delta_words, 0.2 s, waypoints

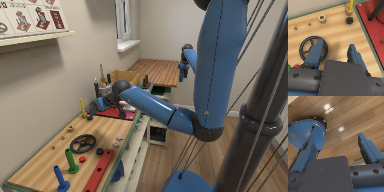R 309 415 1089, 0 100 0, 53 0 85, 94. L -220 395 594, -61 70 37, 62 14 77, 56. Base. Camera 557, 0 47 88, 100 -1 0

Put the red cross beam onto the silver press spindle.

R left 1 tipaway 0 L right 8 down 19 near 49 tipnear 11 cw 13 tipright 5 B500500500
